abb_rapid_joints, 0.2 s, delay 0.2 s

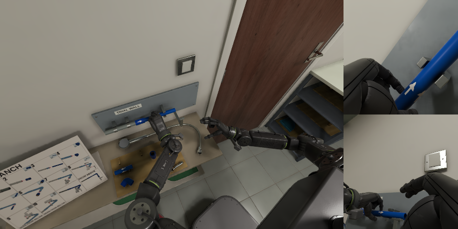R joints 12 46 -40 116 64 17 4, 495 -82 161, 55 79 -27, 50 -4 87, 81, tips 13 -11 103, 20 89 104, 5 90 105, -8 33 56, -18 33 51. L joints 76 29 -100 87 -31 -60 109, 703 78 176, 87 -2 -50, -49 12 -86, 17, tips 16 -19 104, 13 -60 105, 5 -37 57, -9 -36 50, -18 -35 45. Torso joints 688. Base. Camera 272 269 826, 48 -34 -81, -60 -80 -2
T_ROB_R: MoveAbsJ [12.3,46.5,-40.0,116.1,63.9,16.8,3.8], vmax, fine, tool0;
T_ROB_R: g_MoveTo 80.6;
T_ROB_R: Set_thumb [12.7,-10.6,103.2];
T_ROB_R: Set_index [19.7,88.9,104.3];
T_ROB_R: Set_middle [5.5,89.6,105.3];
T_ROB_R: Set_ring [-8.4,33.4,56.1];
T_ROB_R: Set_little [-18.2,33.1,50.5];
T_ROB_L: MoveAbsJ [75.6,29.1,-99.6,87.1,-31.5,-59.9,108.9], vmax, fine, tool0;
T_ROB_L: g_MoveTo 16.6;
T_ROB_L: Set_thumb [15.7,-19.2,104.1];
T_ROB_L: Set_index [13.3,-59.8,105.1];
T_ROB_L: Set_middle [5.4,-36.9,57.0];
T_ROB_L: Set_ring [-8.6,-35.7,49.9];
T_ROB_L: Set_little [-18.5,-34.5,45.2];
Set_torso [688.3];
Set_base [0.0,0.0,0.0];

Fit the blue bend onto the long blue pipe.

T_ROB_R: MoveAbsJ [12.3,46.4,-39.9,116.1,63.9,16.8,3.7], vmax, fine, tool0;
T_ROB_R: Set_thumb [12.5,-10.3,103.3];
T_ROB_R: Set_ring [-8.4,33.9,55.2];
T_ROB_R: Set_little [-18.0,32.5,49.8];
T_ROB_L: MoveAbsJ [76.1,30.6,-99.6,90.3,-30.7,-60.5,107.3], vmax, fine, tool0;
T_ROB_L: g_MoveTo 18.6;
T_ROB_L: Set_thumb [13.1,-17.9,104.6];
T_ROB_L: Set_index [12.8,-60.9,105.1];
T_ROB_L: Set_middle [5.4,-36.9,62.0];
T_ROB_L: Set_ring [-8.5,-33.7,54.8];
T_ROB_L: Set_little [-17.6,-32.9,49.3];
Set_base [0.0,-0.2,0.0];
